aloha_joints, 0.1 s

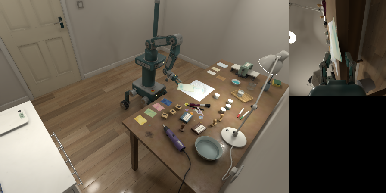R joints 11 60 136 0 -92 90, 477 -85 7, 96 -18 -24, -24 4 -97, 36. Base. Camera 1070 -1333 946, -49 58 -65, 75 66 3
[0.185, 1.042, 2.381, -0.002, -1.613, 1.564, 0.51, 0.000, 0.000, 0.000]

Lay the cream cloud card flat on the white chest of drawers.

[0.186, 1.040, 2.382, -0.003, -1.611, 1.563, 0.02, 0.000, 0.000, 0.000]
